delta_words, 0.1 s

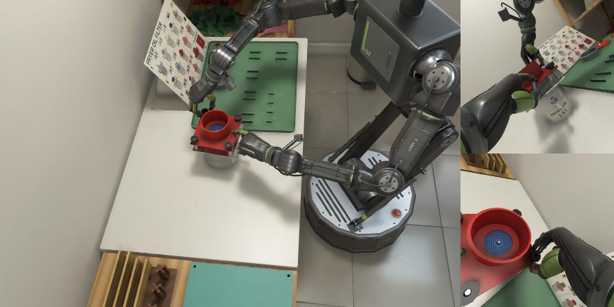R -202 1161 1002, 1 100 1, -92 1 -39, 29, tips 15 25 124, 24 69 125, 6 69 125, -10 40 66, -22 39 59. L -66 1213 865, -46 81 36, 64 58 -50, 0, tips 33 -78 95, 28 -110 121, 5 -40 64, -10 -38 58, -22 -37 55. Base. Camera 2087, -8 82 57, 100 9 0

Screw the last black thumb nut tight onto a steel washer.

R left 1 near 1 tipnear 1 ccw 22 close 6t500506500i500496500m500495500r500500499l501500499 L right 1 down 5 near 1 tipnear 1 tipright 1t500500500i499509503m500500500r500500500l500500500 B500500500
